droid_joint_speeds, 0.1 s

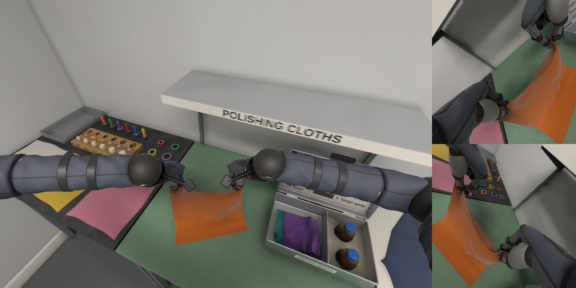R joints 66 39 -83 115 44 -69 54, 492 -68 192, -6 -3 -100, 90 44 -7, 0, tips 15 41 125, 22 51 126, 6 48 126, -10 43 56, -22 42 51. L joints 82 46 -102 120 42 -66 67, 488 133 192, -3 11 -99, -95 31 6, 0, tips 17 -44 125, 25 -51 126, 6 -46 125, -10 -43 56, -22 -41 51. Torso joints 804. Head 0 43. Camera 133 0 721, 73 0 -68, 0 -100 0

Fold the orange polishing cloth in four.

[-0.16, -0.05, -0.03, -0.27, -0.26, 0.31, -0.03, 1.00, 0.000, 0.000, 0.000, 0.000, 0.000, 0.000, 0.000, 0.000, 0.000, 0.000, 0.000, 0.000, 0.000, 0.000, 0.000, -0.18, -0.04, -0.02, -0.30, -0.22, 0.32, -0.07, 0.99, 0.000, 0.000, 0.000, 0.000, 0.000, 0.000, 0.000, 0.000, 0.000, 0.000, 0.000, 0.000, 0.000, 0.000, 0.000, 0.000, 0.00, 0.00]
